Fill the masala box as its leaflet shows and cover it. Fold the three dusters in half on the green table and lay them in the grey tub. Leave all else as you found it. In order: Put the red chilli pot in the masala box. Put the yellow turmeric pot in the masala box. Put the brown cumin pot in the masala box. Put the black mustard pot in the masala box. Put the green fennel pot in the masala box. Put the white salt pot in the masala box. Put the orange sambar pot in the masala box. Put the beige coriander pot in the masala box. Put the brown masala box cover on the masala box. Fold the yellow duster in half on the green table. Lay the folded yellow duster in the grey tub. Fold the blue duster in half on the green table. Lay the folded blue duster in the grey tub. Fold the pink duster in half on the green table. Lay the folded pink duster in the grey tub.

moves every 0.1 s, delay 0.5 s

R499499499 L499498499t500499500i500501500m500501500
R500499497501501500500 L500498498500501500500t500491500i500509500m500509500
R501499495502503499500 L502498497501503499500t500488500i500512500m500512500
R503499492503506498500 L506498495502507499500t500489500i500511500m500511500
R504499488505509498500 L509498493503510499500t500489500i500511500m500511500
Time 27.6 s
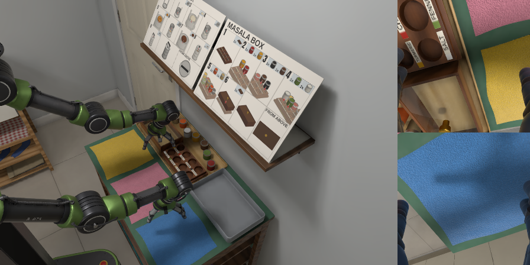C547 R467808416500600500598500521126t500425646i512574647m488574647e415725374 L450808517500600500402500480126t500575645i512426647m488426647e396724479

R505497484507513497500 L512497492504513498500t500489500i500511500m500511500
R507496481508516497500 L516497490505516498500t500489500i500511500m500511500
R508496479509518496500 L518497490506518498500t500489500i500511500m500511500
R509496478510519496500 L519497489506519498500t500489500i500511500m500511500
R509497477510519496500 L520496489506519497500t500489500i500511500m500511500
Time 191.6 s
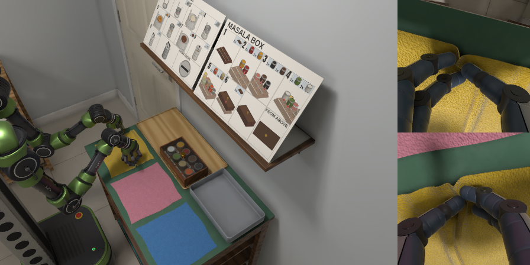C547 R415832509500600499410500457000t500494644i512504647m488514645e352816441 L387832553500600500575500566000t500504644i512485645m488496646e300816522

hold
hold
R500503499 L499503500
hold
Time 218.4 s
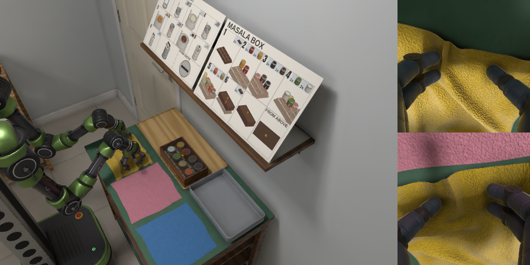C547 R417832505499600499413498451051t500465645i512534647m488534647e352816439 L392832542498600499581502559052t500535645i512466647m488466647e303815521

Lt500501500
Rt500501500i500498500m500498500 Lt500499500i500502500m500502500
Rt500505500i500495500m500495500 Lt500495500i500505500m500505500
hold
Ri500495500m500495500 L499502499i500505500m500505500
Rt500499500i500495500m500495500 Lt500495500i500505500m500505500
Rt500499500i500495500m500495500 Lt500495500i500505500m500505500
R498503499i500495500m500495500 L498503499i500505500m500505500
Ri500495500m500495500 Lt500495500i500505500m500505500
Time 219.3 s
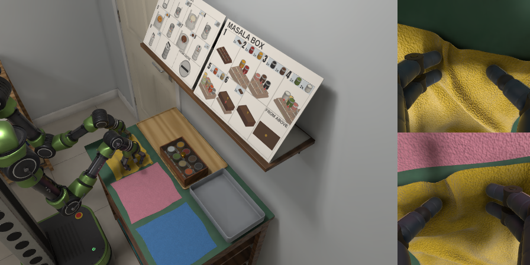C547 R417832505499600499413499451048t500467645i512532647m488532647e352816439 L393832542498600499581502559049t500534645i512468647m488468647e303815521

Ri500495500m500495500 Lt500495500i500505500m500505500
Ri500494500m500495500 Lt500495500i500505500m500505500
Rm500495500 Lt500494500i500505500m500505500
R499502499i500494500m500494500 Li500506500m500505500
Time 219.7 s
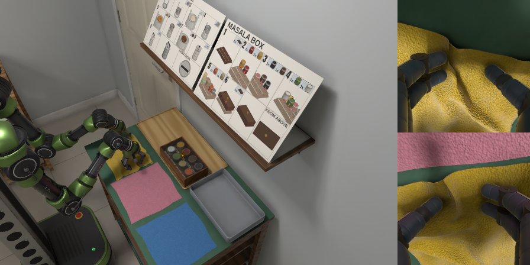C547 R417832505499600499413499451044t500466645i512527647m488527647e352816439 L393832542498600499581502559042t500533646i512473647m488474647e303815521

Ri500498499m500494499 L498503499i500506500m500505500
Rm500494499 Lt500493499i500506500m500505500
Rt500500501i500499499m500494500 Li500506500m500505500
R499503499 L498502498i500506500m500505500
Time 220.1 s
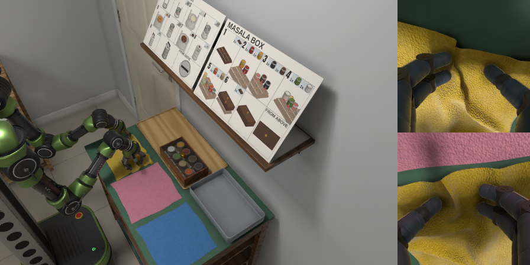C547 R417832505499600499413498451040t500466645i512525647m488522647e352816439 L393832542498600499581502559036t500532646i512478647m488479647e303815521

Rt500499500m500495500 Li500506500m500506500
Rm500494500 Lt500494500i500507500m500506500
Rm500494500 L499503500t500495500i500507500m500506500
Rm500498499 L500503500t500495500i500504499m500507499
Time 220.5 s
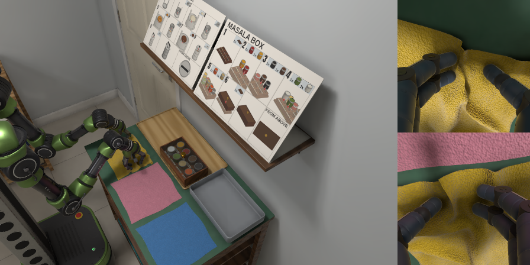C547 R417832505498600499413498451036t500466645i512523646m488516646e352816439 L393832542499600499581502559029t500531646i512485647m488485647e303815521

R500503500t500506499i500496499m500495498 Lt500494500i500502499m500507499
Rt500512498i500492498m500492496 L501502501m500506500
Rt500514497i500490497m500491496 Lt500494500m500506500
Rt500513498i500492498m500493497 Lt500494500
